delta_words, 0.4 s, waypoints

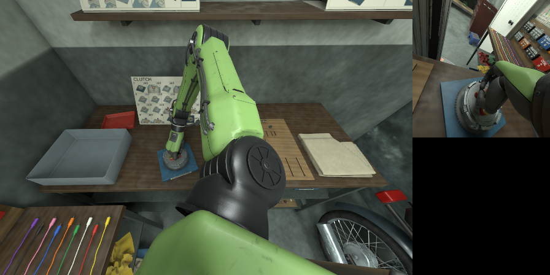R -137 600 359, 0 100 0, -39 1 -92, 0, tips 18 36 106, 20 55 108, 6 44 69, -10 41 63. Base. Head -66 52. Camera 694, 0 79 62, 100 0 0

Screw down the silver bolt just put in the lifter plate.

R left 3 away 3 tipaway 0 open 4t494497499i503505500m500500499r500500500 B500500501
